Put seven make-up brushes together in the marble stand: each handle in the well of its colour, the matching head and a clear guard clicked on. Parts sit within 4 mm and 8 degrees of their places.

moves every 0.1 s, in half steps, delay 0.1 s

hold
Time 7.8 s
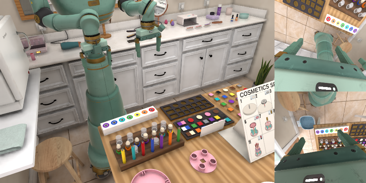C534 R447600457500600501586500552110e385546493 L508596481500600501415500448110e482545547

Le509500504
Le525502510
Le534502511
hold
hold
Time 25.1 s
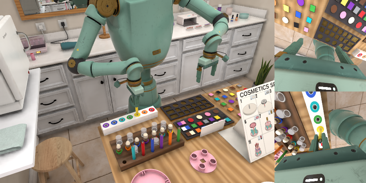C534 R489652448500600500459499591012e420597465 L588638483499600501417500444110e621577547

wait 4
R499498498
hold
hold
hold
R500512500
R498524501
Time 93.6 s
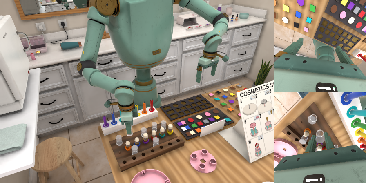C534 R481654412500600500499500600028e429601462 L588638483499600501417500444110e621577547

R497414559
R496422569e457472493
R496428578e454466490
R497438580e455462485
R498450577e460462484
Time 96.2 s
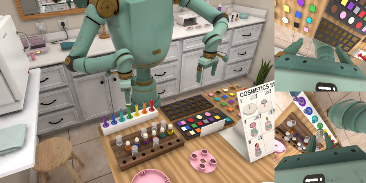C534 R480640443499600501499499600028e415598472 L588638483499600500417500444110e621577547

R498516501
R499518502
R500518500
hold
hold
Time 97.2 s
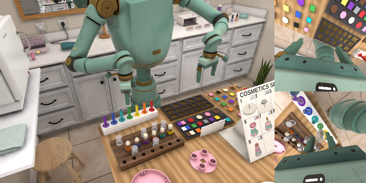C534 R480641443500600500499500600036e415598472 L587638482499600501417500444110e621577547

R501498502
R501496502
R500482500e500496492
R500466500e496488478
R500444500e490472455
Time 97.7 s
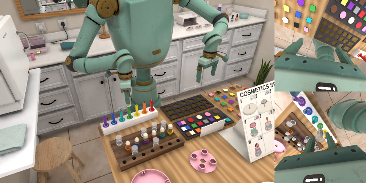C534 R480638443500600500499500600036e415597470 L588638483499600501417500444110e621577547

R500434494e488458439
R499454459502502499500e500468446
R497484422502504499500e517488464
R497512404502506499500e532510481
R498528401500506500500e543522490
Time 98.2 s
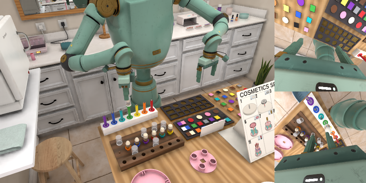C534 R480630430500600501501499600036e416592459 L588638483499600500417500444110e621577547

R496538402498506501500e553530496
R497544404498504501500e559530496
R498552409498504501500
R498560416498506501500
R497564428496506501500
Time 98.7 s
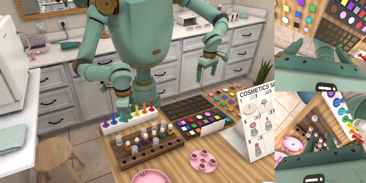C534 R479642405500600502506498600036e431598457 L588638483499600500417500444110e621577547

R497562445496504501500
R499554465
R501544479496502499500
R499532490
R499524498
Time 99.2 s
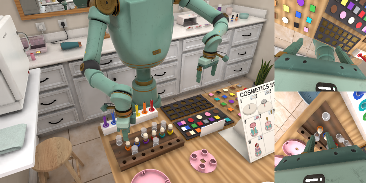C534 R479656396500600501509499600036e438600455 L588638483499600500417500444110e621577547

R499516502
R501508502500500500500
R500504500
R500502500
hold
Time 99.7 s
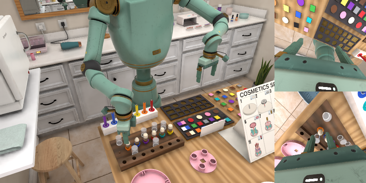C534 R479658396500600501509499600036e439600455 L588638483499600501417500444110e621577547

hold
hold
R498516501
R498534501
R501552502
R500558500
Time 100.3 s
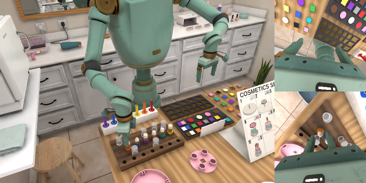C534 R479663396500600501509499600036e440601456 L588638483499600500417500444110e621577547

R498550501
R500534500
R500520500
R501510502
hold
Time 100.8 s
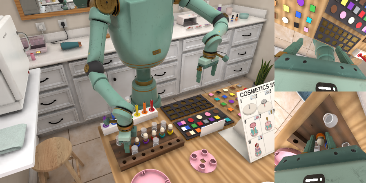C534 R479673396500600501509499600036e443601456 L588638483499600500417500444110e621577547

hold
hold
R500500500500500500464
hold
R500498500
hold
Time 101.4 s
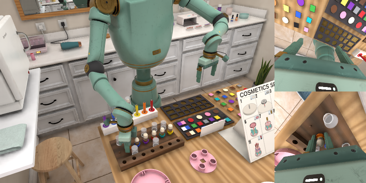C534 R479674396500600501509499600027e443601456 L588638483499600501417500444110e621577547

R500490500
R498476501
R500458506
R507442519e483506515
R515432539
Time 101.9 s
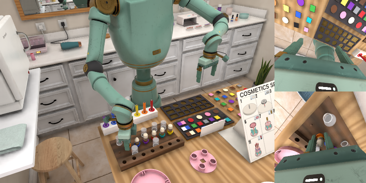C534 R479667397500600500509500600027e440601457 L588638483499600501417500444110e621577547

R523428562
R530432581
R535440592
R536448596
R537454598
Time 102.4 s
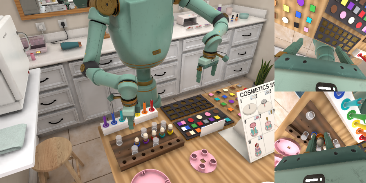C534 R486650416500600499509501600027e434605466 L588638483499600501417500444110e621577547

R538460602502498501500
R540466603
R539472597502498499500e483486484
R532480589e481478470
R524488574e492488479
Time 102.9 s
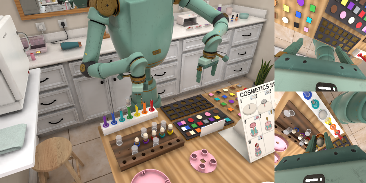C534 R496640441499600499507501600027e431603466 L588638483499600500417500444110e621577547

R521496556e504498491
R515504539e504498493
R508510521e499496496
R502512508e498498499
R501510502
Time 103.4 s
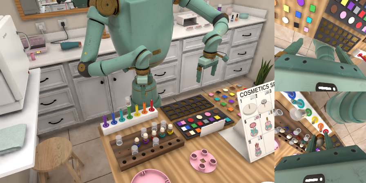C534 R500641452499600500507500600027e431603464 L588638483499600500417500444110e621577547

R501506502
R500504500
hold
hold
hold
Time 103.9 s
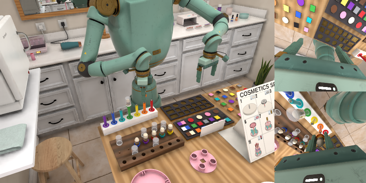C534 R500642452499600500507500600027e431603465 L588638483499600500417500444110e621577547

R501508502
R501518502
R500522500
R498524501
R500522500
R500520500
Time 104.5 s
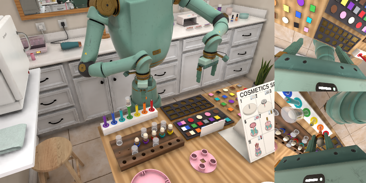C534 R499647452499600501507499600027e431604468 L588638483499600501417500444110e621577547

R501518502
R499520502e502506514
R498522501e502506514
R498520501
R498518501
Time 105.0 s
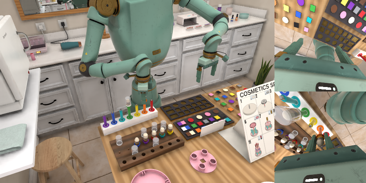C534 R500650452500600500507500600027e431605469 L588638483499600500417500444110e621577547

hold
hold
R498510501
R498502501501500502510
R498500501500500500508
hold
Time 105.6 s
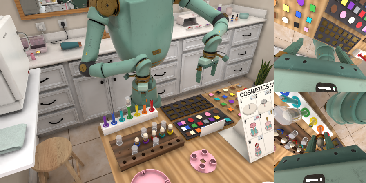C534 R500650452499600500507500600036e431605469 L588638483499600501417500444110e621577547

R501498502500500500500
R500496500
R500482500
R500466500
R498446501
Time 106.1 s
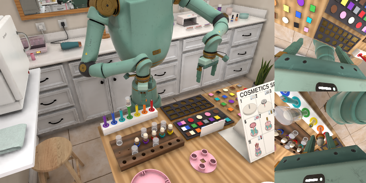C534 R500648452499600500507500600035e431604468 L588638483499600500417500444110e621577547

R500428500e499470442
R501414496500498500500e496446410
R498414484502496499500e495426396
R488438456502488501500
R482466426502478501500
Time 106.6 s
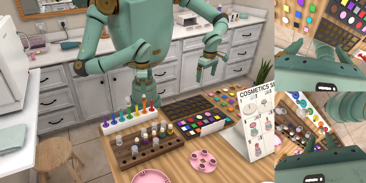C534 R499628449500600500505500600035e429591448 L588638483499600501417500444110e621577547

R480494412502472499500
R479512408500470500500
R480526410500470500500e505518519
R480532412498470501500e516526521
R481542416498472501500e522528521
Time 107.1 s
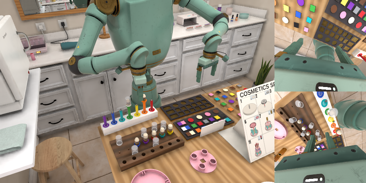C534 R494630426500600502479498598035e429592450 L588638483499600500417500444110e621577547

R482548420498472501500e529526517
R483554424498470501500
R485560429498470501500
R488566439496472501500
R489566453496476499500
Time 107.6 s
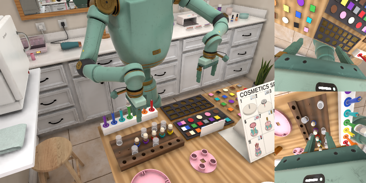C534 R490644406499600502454498589035e437597452 L588638483499600500417500444110e621577547

R494558471496480499500
R496546485498486499500
R498534494498492501500
R499524498
R502514499
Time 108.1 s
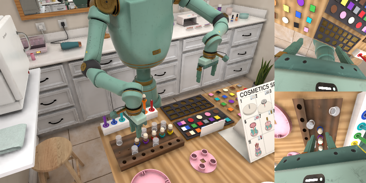C534 R489656400499600501443499582035e440598452 L588638483499600500417500444110e621577547

R501508502
R501504502
R500502500
hold
hold
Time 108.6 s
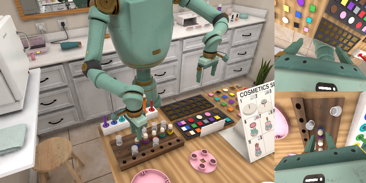C534 R489658400499600501443499582035e441598453 L588638483499600501417500444110e621577547

hold
R499516502
R500534500
R500552500
R500558500
R499550502
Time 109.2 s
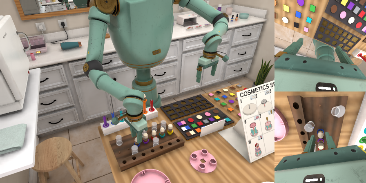C534 R489667400499600501443499582035e443600453 L588638483499600501417500444110e621577547

R501534502
R500518500
R500510500
hold
hold
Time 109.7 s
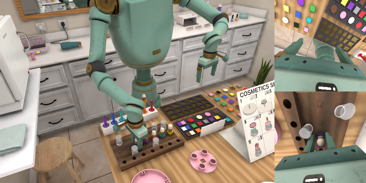C534 R489674400499600501443499582035e445600454 L588638483499600500417500444110e621577547

hold
R498498501500500500465
hold
hold
hold
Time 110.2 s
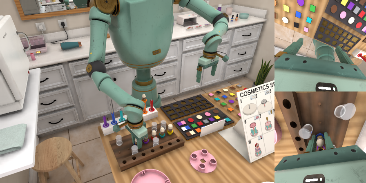C534 R489674400499600501443499582027e445600454 L588638483499600501417500444110e621577547

R500492500
R500476500
R495456505e483502507
R489438513
R478428527
R462422543
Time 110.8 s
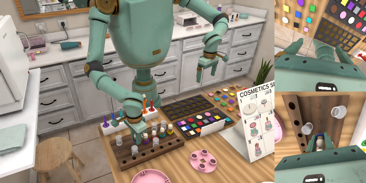C534 R488663402500600500443500582027e438600456 L588638483499600501417500444110e621577547

R450426559
R444432567502498499500
R439442573
R436450575e408460533
R437458573e414458536
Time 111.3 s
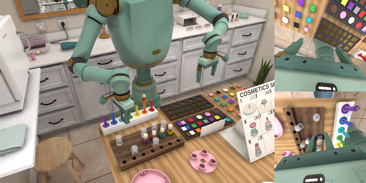C534 R474645418500600499442501581027e414593463 L588638483499600501417500444110e621577547

R442468568e427458536
R450480559502498501500e442464537
R461492546e457474534
R473502530e476488527
R488512516
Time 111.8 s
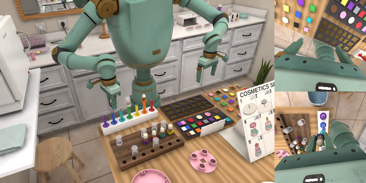C534 R461639433500600500441500581027e400585473 L588638483499600500417500444110e621577547

R496514507
R499512502
hold
R500502500
hold
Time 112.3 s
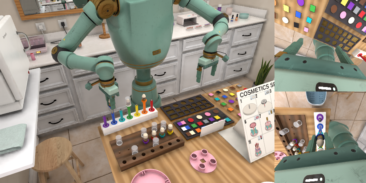C534 R460642434499600501441499581027e400586474 L588638483499600500417500444110e621577547

hold
R500500500
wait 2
R499508502
R499518502
R501522502
R500522500
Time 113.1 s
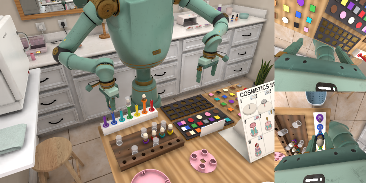C534 R460645434499600501441499581027e401588476 L588638483499600500417500444110e621577547

R500522500
R500520500
R501518502e509514512
R499518502
R499520502
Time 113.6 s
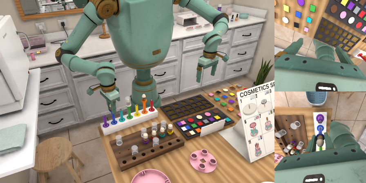C534 R460649434500600500441500581027e403591478 L588638483499600500417500444110e621577547

R498522501
hold
R499516502
hold
hold
R499508502
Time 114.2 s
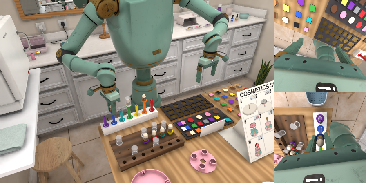C534 R460650434500600500441500581027e403591478 L588638483499600500417500444110e621577547

R499500502502500499510
R498500501502500499508
hold
R501498502
R501494502
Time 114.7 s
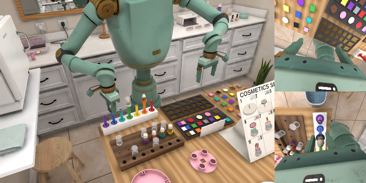C534 R460650434500600501441499581035e403591478 L588638483499600500417500444110e621577547

R500482500
R500468500
R500446500e484474479
R500428500e481464470
R507416496e481452453
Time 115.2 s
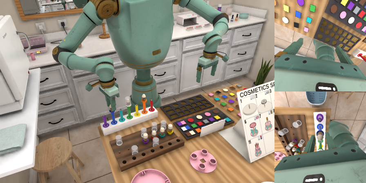C534 R460639434500600500441500581035e400585474 L588638483499600501417500444110e621577547

R518420491500498500500e492450438
R545446475500490500500e522476428
R571478462500484500500e557512427
R584502457500480500500e580538437
R586516458502480499500e589548453
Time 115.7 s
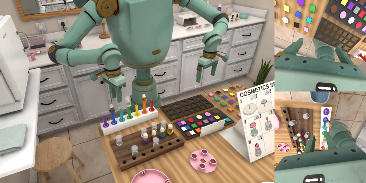C534 R473628427499600500433499575035e408583457 L588638483499600501417500444110e621577547

R584524459500480500500e592550467
R582528459499478498500e593548477
R580536460499478498500e592546488
R579542462499480498500e594540493
R575548463498480499500
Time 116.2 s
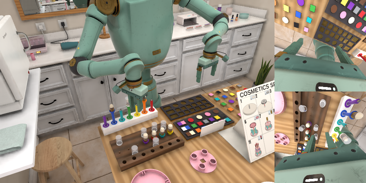C534 R494637416499600502421498561035e433594450 L588638483499600501417500444110e621577547

R569554465498480499500
R561560471498480499500
R550562476498482499500
R531556485498486499500
R516546491498490499500
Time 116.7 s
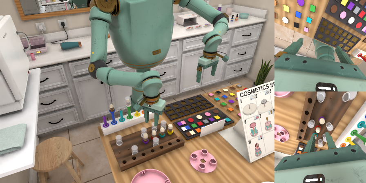C534 R508652409499600501412499547035e450599450 L588638483499600501417500444110e621577547

R508534498498494499500
R502524499
R501514502
R500510500
hold
